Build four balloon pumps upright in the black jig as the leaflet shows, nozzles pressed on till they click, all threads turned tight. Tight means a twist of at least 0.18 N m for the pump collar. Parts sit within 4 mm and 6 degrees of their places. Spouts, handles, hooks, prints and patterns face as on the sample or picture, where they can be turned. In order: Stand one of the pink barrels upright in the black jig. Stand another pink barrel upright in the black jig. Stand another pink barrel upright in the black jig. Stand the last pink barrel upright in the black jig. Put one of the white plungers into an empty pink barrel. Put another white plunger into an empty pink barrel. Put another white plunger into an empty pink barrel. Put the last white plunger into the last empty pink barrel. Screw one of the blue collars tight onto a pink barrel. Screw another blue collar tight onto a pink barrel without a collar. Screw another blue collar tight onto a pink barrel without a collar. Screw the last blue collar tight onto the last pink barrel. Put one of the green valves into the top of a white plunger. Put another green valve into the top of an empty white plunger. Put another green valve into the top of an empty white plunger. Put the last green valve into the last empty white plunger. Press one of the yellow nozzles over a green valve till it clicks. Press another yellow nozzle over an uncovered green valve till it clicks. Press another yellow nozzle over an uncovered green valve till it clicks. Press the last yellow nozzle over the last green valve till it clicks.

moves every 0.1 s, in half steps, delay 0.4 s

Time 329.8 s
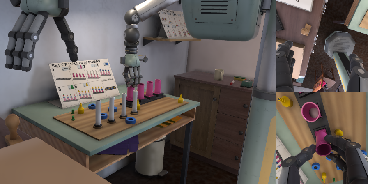C515 R493570544502600495559495419030t500479644i523515645m500526647r477515644e551456561 L454520379500600500547500588126t500576645i523426647m500426647r477426647e472437309

R502512499
R502508499
hold
hold
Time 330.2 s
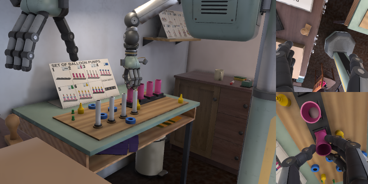C515 R493573544502600493560493420030t500479644i523515645m500526647r477515644e551458561 L454520379500600500547500588126t500576645i523426647m500426647r477426647e472437309

hold
R502498499
hold
hold
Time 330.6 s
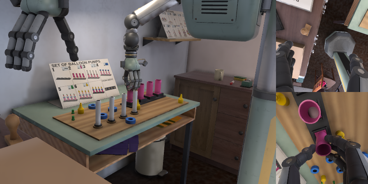C515 R493575544502600493560493420030t500478644i523514645m500526647r477515644e550459560 L454520379500600500547500588126t500576645i523426647m500426647r477426647e472437309

R503500501
R502498499
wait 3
R503500501t500507498m500488497r500499500
R503502501t500502499i500499500m500496499r500499500
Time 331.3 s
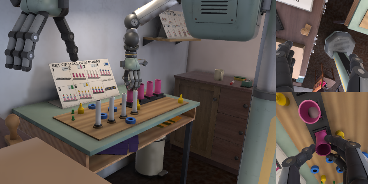C515 R493574544502600493560493420030t500478645i523514645m500526647r477515644e550459561 L454520379500600500547500588126t500576645i523426647m500426647r477426647e472437309

Rt500499500i500501500m500501500r500501500
hold
Rt500499500i500502500m500501500r500502500
R500498500t500498500r500502500
R502484499t500496500i500504500m500503500r500504500
R502464495498498501500t500492500i500511501m500507500r500510501
R505442482500494500500t500490500i500515501m500509499r500514501
R509428464503490501500t500499500i500505501m500499499r500506501
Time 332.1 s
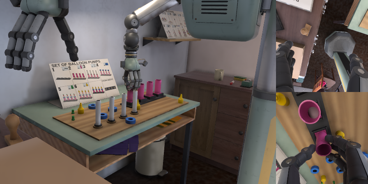C515 R493575544502600493560493420033t500477645i523516645m500528647r477515644e550459561 L454520379500600500547500588126t500576645i523426647m500426647r477426647e472437309

R515432439504484503500i500501501m500495500r500502501
R518448420504478503500m500493500
R519472408504474503500m500495500r500499501e477480489
R519492408505474502500m500496500e462488486
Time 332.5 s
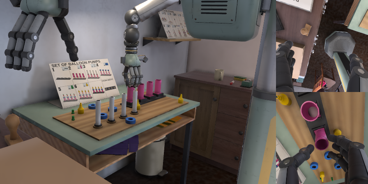C515 R493566542502600494562494422048t500469645i523527646m500534647r477526645e554453561 L454520379500600500547500588126t500576645i523426647m500426647r477426647e472437309

R517514422503478501500e460504486
R513532440503484501500
R511536468503492501500
R505528488500496500500
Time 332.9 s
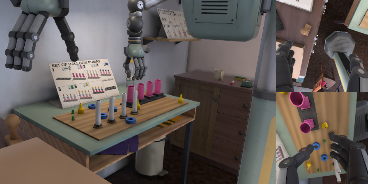C515 R497556524500600498575498434038t500472645i523526647m500528647r477526646e550449560 L454520379500600500547500588126t500576645i523426647m500426647r477426647e472437309

R504516498
hold
hold
hold
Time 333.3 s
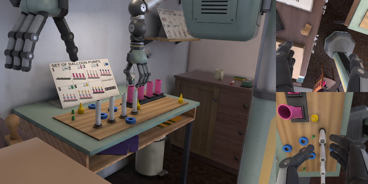C515 R499562513500600500581500441036t500472645i523526647m500526647r477526647e544452558 L454520378500600500547500588126t500576645i523426647m500426647r477426647e472437310

R502508499501500502500t500503500i500497500m500497500r500497500
R501518502t500504500i500495500m500495500r500495500
R503526501t500504500r500495500
R502528499t500504500i500495500m500495500r500495500
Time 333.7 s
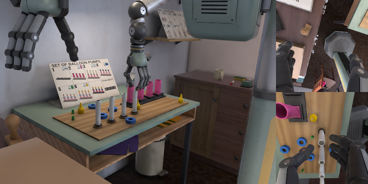C515 R499564513500600500581500442036t500472645i523526647m500526647r477526647e544453557 L454520379500600500547500588126t500576645i523426647m500426647r477426647e472437309

R502524499t500504500i500495500m500495500r500495500
R503514501t500504500i500495500m500495500r500495500
R503506501t500504500i500495500m500495500r500495500
Rt500504500i500495500m500495500r500495500
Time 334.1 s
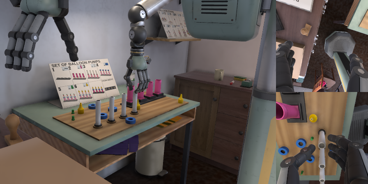C515 R499568513500600500581500442028t500476645i523521647m500521646r477521647e543455557 L454520379500600500547500588126t500576645i523426647m500426647r477426647e472437309

Rt500504500i500495500m500495500r500495500
Rt500499500i500495500m500500499r500495500
Rt500502499i500500499m500498499r500500499
Rt500505498i500499499m500496498r500499499
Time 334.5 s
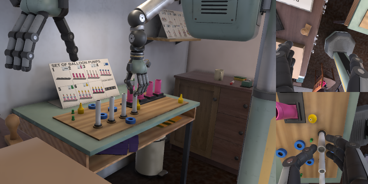C515 R499571513500600500581500442018t500480645i523516647m500516647r477515647e542458557 L454520379500600500547500588126t500576645i523426647m500426647r477426647e472437309

Rt500509497i500499499m500495499r500499499
Rr500498499
R502496499i500498499m500494498r500498499
R503482501m500492497
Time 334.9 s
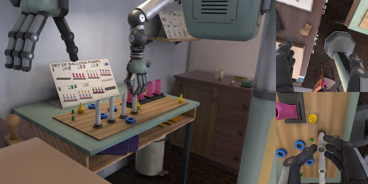C515 R499571513500600500581500442017t500481644i523512646m500516647r477512646e542458557 L454520379500600500547500588126t500576645i523426647m500426647r477426647e472437309

R503464505
R508444516i500499500r500499500e528464511
R515428530e546452515
R523424547e563456520
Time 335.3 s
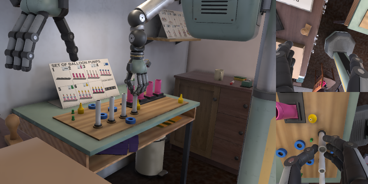C515 R499570513499600500581500442015t500484644i523510645m500516647r477510645e543457557 L454520379500600500547500588126t500576645i523426647m500426647r477426647e472437309

R528430562e578464522
R534444573497500499500e582476517
R535450581e588484516
R537458584e581494511
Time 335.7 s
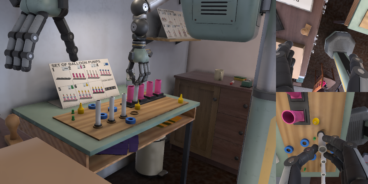C515 R501558518499600500581501442015t500484644i523510645m500516647r477509645e549451559 L454520378500600500547500588126t500576645i523426647m500426647r477426647e472437309

R538464586e577498507
R538470586
R539474588
R540478590
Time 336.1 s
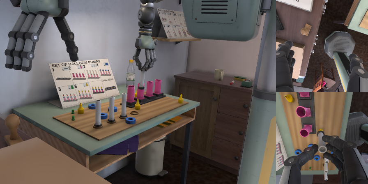C515 R508545535499600499581500442015t500484644i523509645m500516647r477509645e567445564 L454520379500600500547500588126t500576645i523426647m500426647r477426647e472437309

R540480590
R541484591499500498500
R540488590e528504497
R539496588e519502497
